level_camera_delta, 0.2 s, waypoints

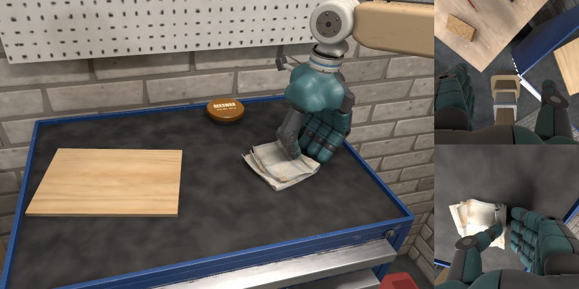R 200 468 618, -4 100 -3, 82 5 57, 18, tips 0 -23 180, 43 21 183, 14 21 183, -14 21 183, -43 21 183. L -353 323 237, 0 100 0, 50 0 87, 156, tips 0 97 180, 43 -93 183, 14 -93 183, -14 -93 183, -43 -93 183. Camera 1456, 2 61 79, 100 -4 0

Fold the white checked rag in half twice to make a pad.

R496500497501500500512t500491501i500502500m500503500r500502500l500502500 L500500500
